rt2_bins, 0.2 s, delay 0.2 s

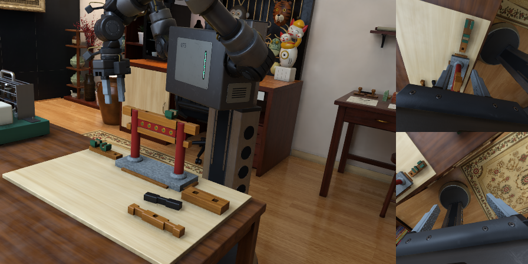R 358 -219 1096, 1 0 -100, -1 -100 0, 110. L 473 69 969, -5 14 -99, -95 -32 0, 44. Camera 922 1043 1209, -60 -74 -30, -79 61 9

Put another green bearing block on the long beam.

0 128 128 128 128 128 128 0 135 108 100 119 126 127 153
